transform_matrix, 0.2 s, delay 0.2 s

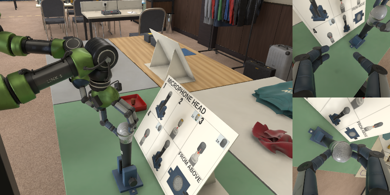R 401 -169 206, 44 -32 -84, 68 -48 55, 43, tips 0 -31 145, 12 29 146, -12 29 146. L 347 22 200, 57 -42 -71, -60 -80 0, 60, tips 0 39 146, 12 -38 147, -12 -37 147. Base. Camera 333 -773 632, 19 86 -46, 98 -21 1
right matrix: 0.581 0.684 0.441 0.401 0.814 -0.485 -0.320 -0.169 -0.006 0.545 -0.838 0.206; gripper: 0.043; thumb: 0.000 -0.031 0.145; index: 0.012 0.029 0.146; middle: -0.012 0.029 0.146
left matrix: 0.567 -0.597 0.567 0.347 -0.421 -0.802 -0.423 0.022 0.708 0.001 -0.706 0.200; gripper: 0.060; thumb: 0.000 0.039 0.146; index: 0.012 -0.038 0.147; middle: -0.012 -0.037 0.147
base: 0.000 0.000 0.000

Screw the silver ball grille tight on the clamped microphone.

right matrix: 0.989 -0.123 -0.087 0.405 -0.151 -0.830 -0.538 -0.169 -0.006 0.545 -0.839 0.207; gripper: 0.028; thumb: 0.000 -0.002 0.135; index: 0.012 0.007 0.140; middle: -0.012 0.009 0.140
left matrix: 0.568 -0.597 0.567 0.348 -0.422 -0.802 -0.423 0.022 0.707 0.001 -0.707 0.200
